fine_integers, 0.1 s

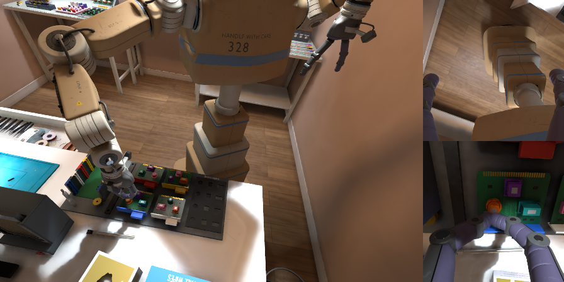R 311 -516 66, 0 1 -100, 52 85 1, 0, tips 0 -8 146, 0 2 145. L 281 144 438, 0 0 -100, 0 -100 0, 126, tips 0 75 146, 0 -74 147. Base. Camera 682 -431 689, -61 33 -72, 38 92 11
31107,-51632,6600,-8523,-30217,-96,0,0,-752,14577,0,219,14455,28121,14404,43825,-31395,0,32,12610,0,7455,14602,0,-7401,14657,0,0,0

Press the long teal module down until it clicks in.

31141,-51607,6600,-8531,-30206,-91,0,0,1848,12978,0,-3049,12223,28129,14398,43801,-31390,3,29,12610,0,7455,14602,0,-7401,14657,9,6,1
